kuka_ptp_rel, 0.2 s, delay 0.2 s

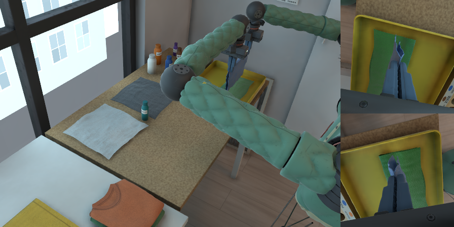R joints 95 81 -83 117 96 -101 -54, 613 -518 947, -1 0 -100, -100 -1 1, 2. L joints 98 -1 -87 93 98 -93 5, 612 -306 946, -1 0 -100, 100 0 -1, 2. Torso joints 503. Base. Camera 225 941 1661, 38 -69 -62, -85 -52 6

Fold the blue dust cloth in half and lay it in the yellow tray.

R: PTP_REL {A1 -0.03, A2 -1.02, A3 -0.17, A4 -1.22, A5 -0.22, A6 0.13, A7 -0.23}
R: GRIP(0.5)
L: PTP_REL {A1 0.39, A2 0.03, A3 -0.56, A4 -1.20, A5 0.31, A6 0.39, A7 -1.27}
L: GRIP(0.4)
